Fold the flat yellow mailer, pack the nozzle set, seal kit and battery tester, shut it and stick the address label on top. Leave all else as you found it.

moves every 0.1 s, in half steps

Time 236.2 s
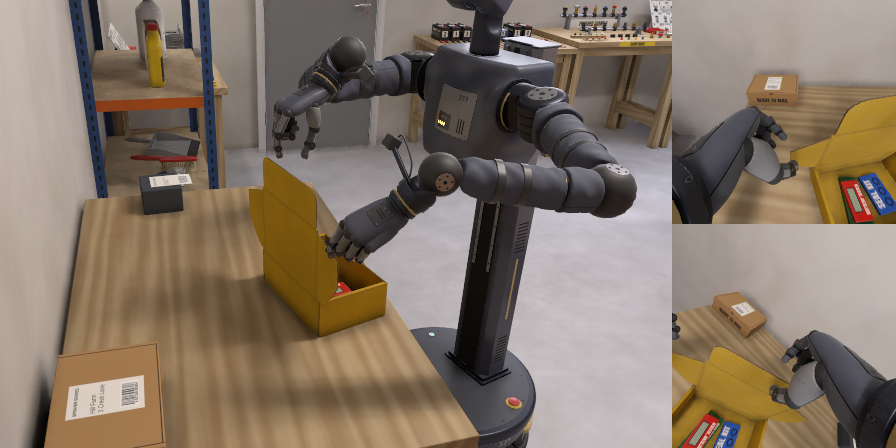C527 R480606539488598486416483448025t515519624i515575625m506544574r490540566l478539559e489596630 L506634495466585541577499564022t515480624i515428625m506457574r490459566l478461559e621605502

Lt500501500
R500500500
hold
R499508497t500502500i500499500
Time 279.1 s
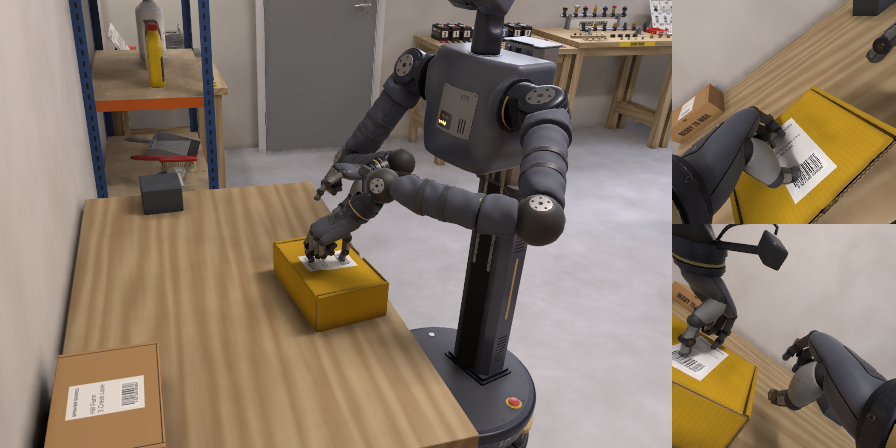C527 R497655590440572467436431467036t515512625i515582626m506543574r490540566l479539559e512666683 L498671551496599517599502516037t515490624i515419624m506456574r490460566l478461559e595624509

R457492527504492486500t500493500i500507500e466474542 L504522500502496494500t500499500i501478498
R457492527506492487500t500496500i500503500e467472545 L504522500t500499501i501480498
R458492528505492489500t500493500i500506500e471470546 L504520500502496494500i501487499
R458490528505492489500i500504500 L506520502t500497501
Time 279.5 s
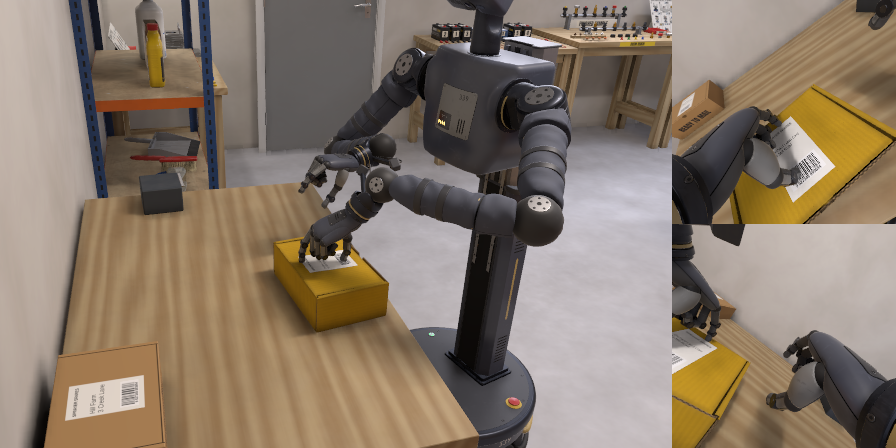C527 R489653596449579466432438460045t515506625i515588626m506543574r490540566l479539559e505660693 L499671551498599517598499519048t514490624i516397623m506456574r490460566l478461559e595624509

R460490529506494487500t500494500i500506500 L506520502501498498500t501498501i500506502
R460488529506494487500t500495500i500505500 L506520502500496500500t501506501i499514503
R460488526503492488500t500494500i500506500 L504520500500496500500t502508500i499515502
R458490528503492488500t500494500i500506500 L504520500501496498500t502512500i499513502
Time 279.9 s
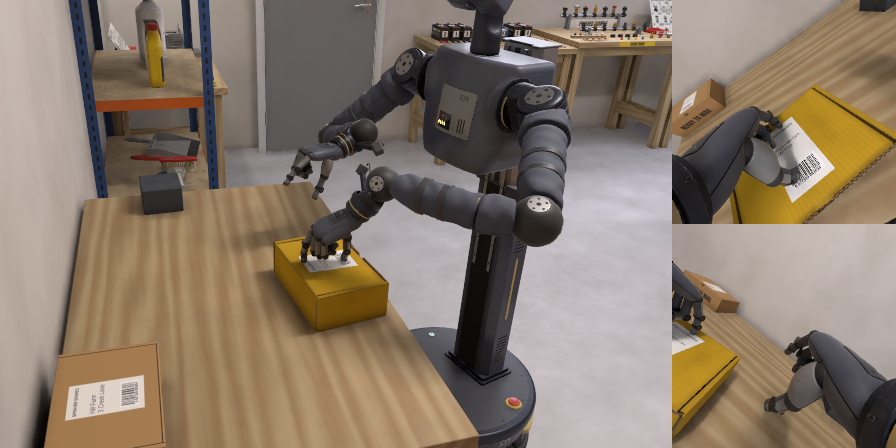C527 R481651602458584466429446455055t515499625i515595626m506543574r490540566l479539559e500652702 L498671552497599517598500520048t514493624i516402624m506456574r490460566l478461559e595625509

R460490529506492487500 L507520500501496498500t503512500i499512502
R461490527506494487500t500495499i500505499e477448547 L508520498500496496500t502512499i500510502
R460490526505494489500t500496500 L508520498502496494500t501507499
R463492524504494490500 L506520499502496494500t499504500i499508503
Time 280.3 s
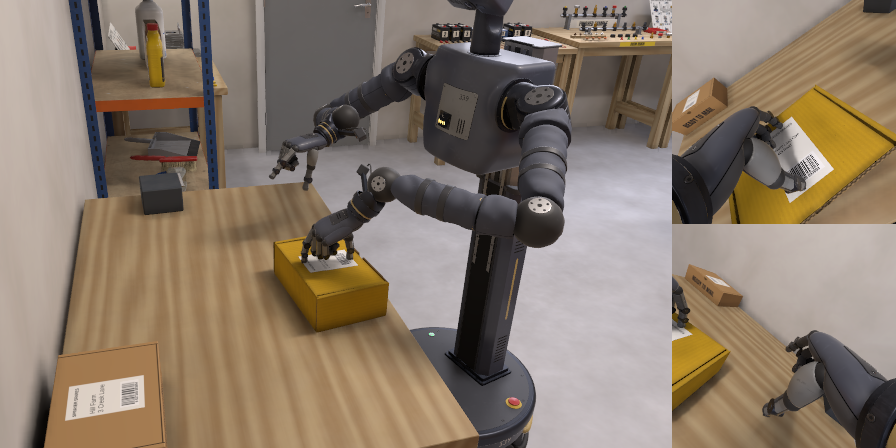C527 R473649608467589467427454449064t515493624i515601625m506543574r490540566l479539559e496642713 L499671552495598517597501523061t516505624i516402624m506456574r490460566l478461559e596625509

R476494516503496492500 L506520499502496494500t499500501
L507520497501496491500t499500500i499506502
L505520496501494491500t499500500i499505501
Lt500501500i499505501
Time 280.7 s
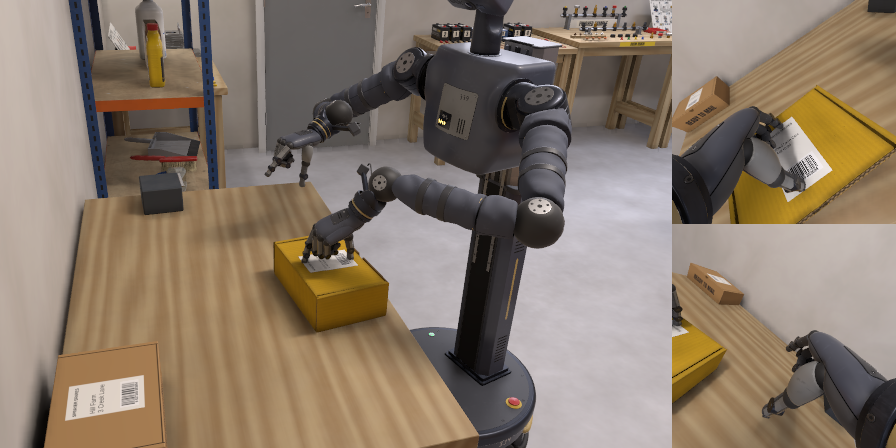C527 R471648610470590468427456448065t515492624i515601625m506543574r490540566l479539559e495638716 L499671552494598516597502525061t515506624i516402626m506456574r490460566l478461559e596626509

Li498504501
L503516495t500503500i498501500
L503504495i498500500
L503488495t500503499i498499499
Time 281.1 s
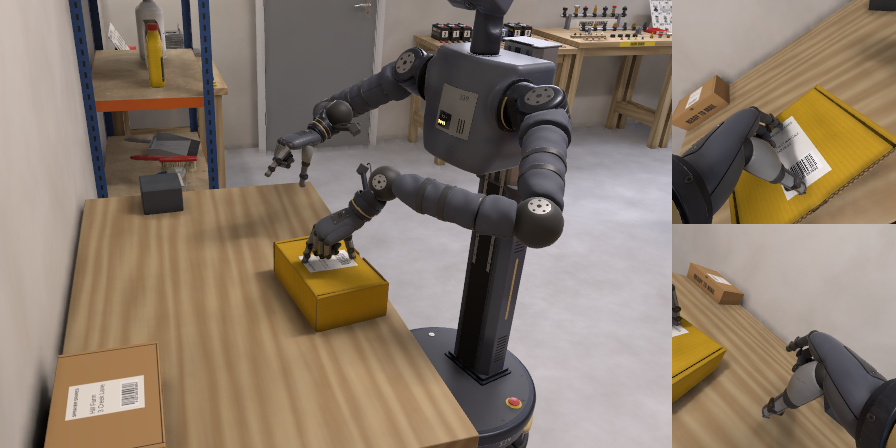C527 R471648610470590468426456448065t515492624i515601625m506543574r490540566l479539559e495638716 L499671552495599517597500526065t515509624i515401626m506456574r490460566l478461559e596626509

L502462494502500494500i497498499
L505438492502504497500t500502499i499497498
L522434473500508500500i501493498
R502500501 L539444446499508502500
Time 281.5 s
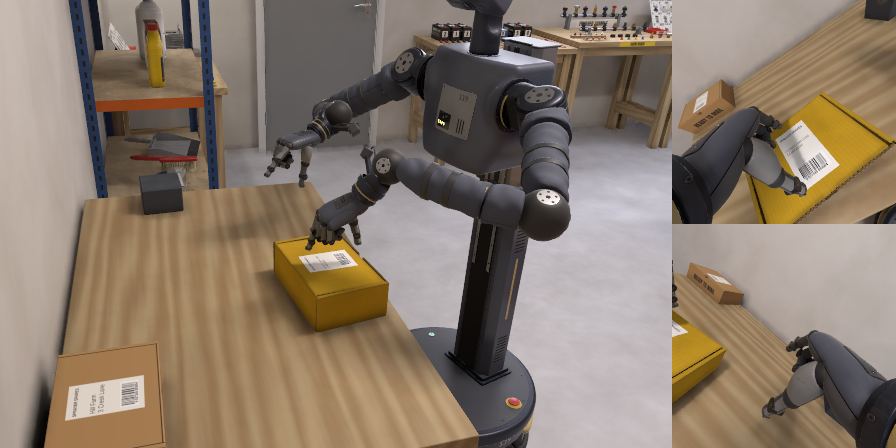C527 R471648610470590468426456448065t515492624i515601625m506543574r490540566l479539559e495638716 L501661549497599517597499523066t515510623i514401626m506456574r490460566l478461559e597620507

L551460428500508504500t500501500e580460475
L558472421500508504500e591462480
L559478419500508504500i500497499e593468488
L558478421500508504500e591468494
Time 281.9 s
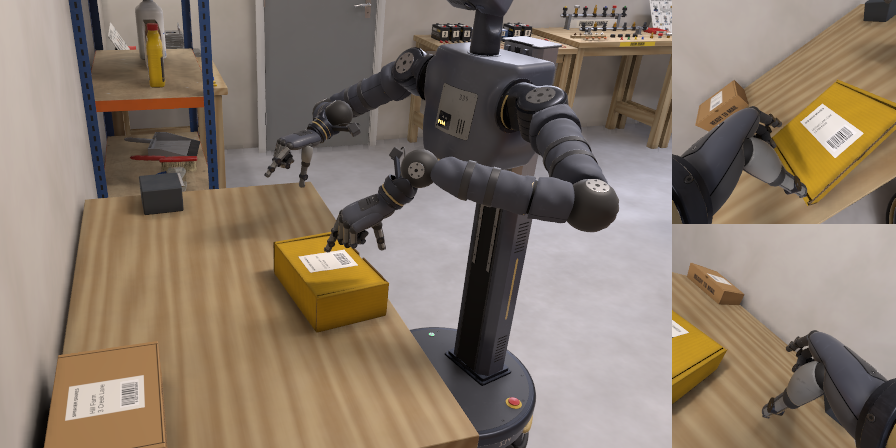C527 R471648609470590468427456448065t515492624i515601625m506543574r490540566l479539559e495638716 L514653531495598516599503517070t515511623i515397625m506457574r490460566l478461559e615613503

L558480421500506504500
L558480421500506504500t500501500
L557480422498508506500
L554480426498508506500
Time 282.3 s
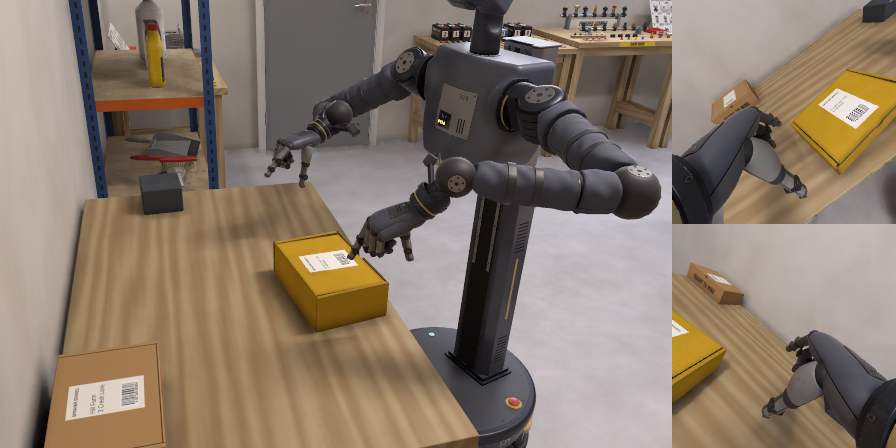C527 R471648609470590468426456448065t515492624i515601625m506543574r490540566l479539559e495638716 L526649514491598516599507511071t515512623i515396624m506457574r490460566l478461559e633606504

L544484438500506504500
L532488454501504503500
L516494475
L505498492
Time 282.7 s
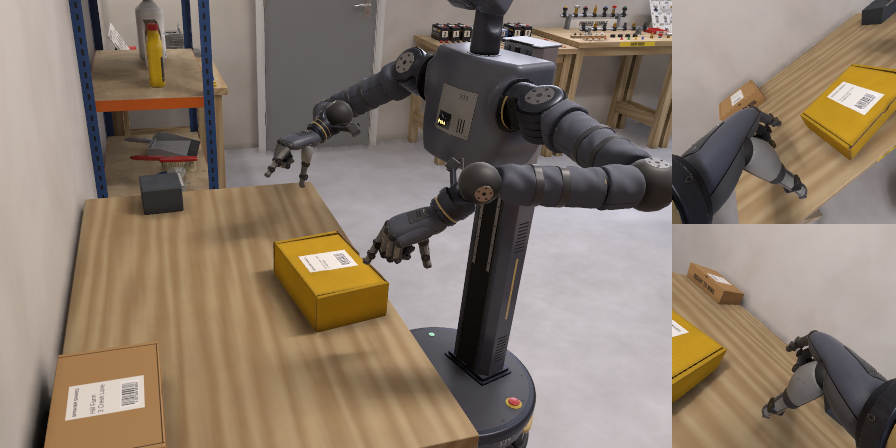C527 R471648609470590468426456448065t515492624i515601625m506543574r490540566l479539559e495638716 L532646506490598516599509509071t515512623i515396624m506457574r490460566l478461559e640603505

hold
hold
hold
hold
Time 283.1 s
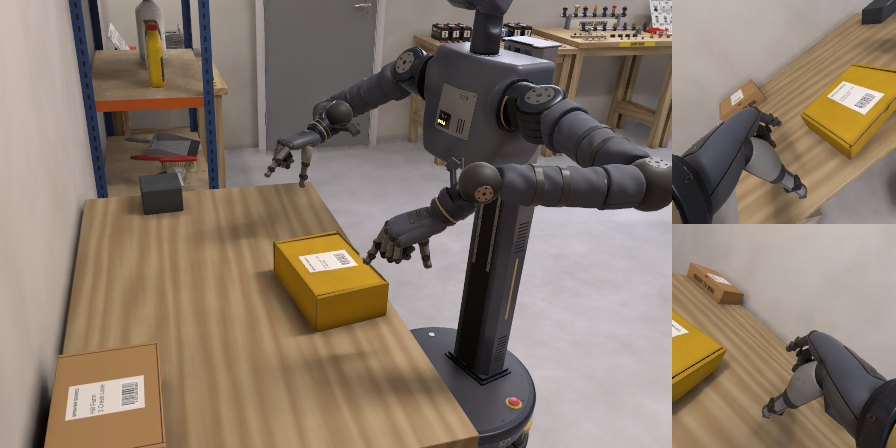C527 R471648609470590468426456448065t515492624i515601625m506543574r490540566l479539559e495638716 L532646506490598516599509509071t515512623i515396624m506457574r490460566l478461559e640603505

hold
hold
hold
hold
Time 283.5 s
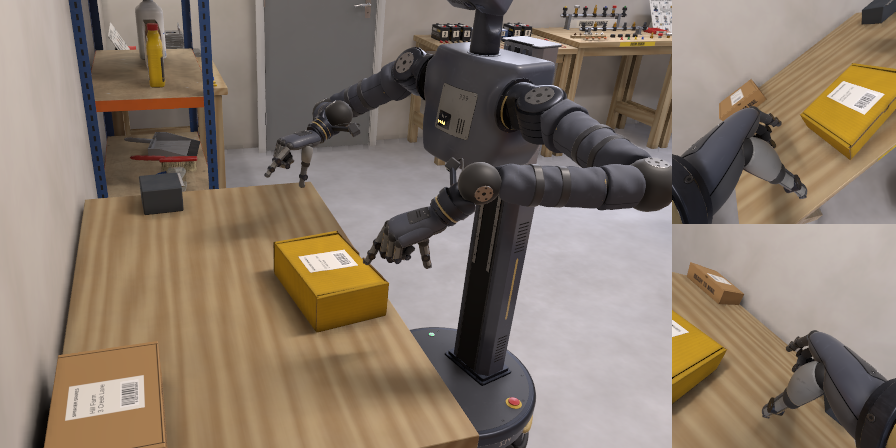C527 R471648609470590468426456448065t515492624i515601625m506543574r490540566l479539559e495638716 L532646506490598516599509509071t515512623i515396624m506457574r490460566l478461559e640603505

done
